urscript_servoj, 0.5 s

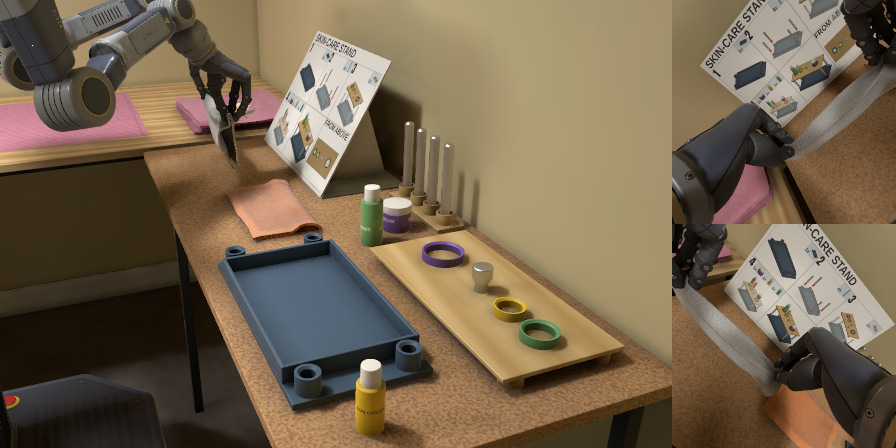R joints -8 22 -38 87 -7 -74 35, 475 46 150, -1 0 -100, 97 22 -1, 1, tips 15 36 126, 22 52 126, 4 53 127, -13 47 122, -27 49 109. L joints -8 6 23 101 13 -74 -26, 473 239 150, -1 1 -100, -98 20 1, 1, tips 15 -37 125, 22 -53 126, 5 -52 126, -13 -47 122, -28 -49 109. Torso joints 711. Base. Camera 166 -1312 521, 34 85 -41, 93 -37 -1
servoj([-0.1438, 0.3789, -0.6575, 1.5201, -0.1208, -1.2851, 0.6080]) # right
rq_move(252) # right
set_thumb([0.015, 0.036, 0.126]) # right
set_index([0.022, 0.052, 0.126]) # right
set_middle([0.004, 0.053, 0.127]) # right
set_ring([-0.013, 0.047, 0.122]) # right
set_little([-0.027, 0.049, 0.109]) # right
servoj([-0.1396, 0.1114, 0.3939, 1.7699, 0.2319, -1.2947, -0.4610]) # left
rq_move(254) # left
set_thumb([0.015, -0.037, 0.125]) # left
set_index([0.022, -0.053, 0.126]) # left
set_middle([0.005, -0.052, 0.126]) # left
set_ring([-0.013, -0.047, 0.122]) # left
set_little([-0.028, -0.049, 0.109]) # left
set_torso([0.711])
set_base([0.000, 0.000, 0.0000])

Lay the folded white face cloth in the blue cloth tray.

servoj([-0.1717, 0.3829, -0.6569, 1.6846, -0.1444, -1.4634, 0.6273]) # right
rq_move(255) # right
set_thumb([0.017, 0.057, 0.119]) # right
set_index([0.020, 0.040, 0.122]) # right
set_middle([0.004, 0.048, 0.124]) # right
set_little([-0.028, 0.049, 0.109]) # right
servoj([-0.1217, 0.1201, 0.3987, 1.9318, 0.2473, -1.4665, -0.4536]) # left
set_thumb([0.016, -0.055, 0.119]) # left
set_index([0.021, -0.041, 0.122]) # left
set_middle([0.004, -0.048, 0.124]) # left
set_base([0.000, 0.000, 0.0001])
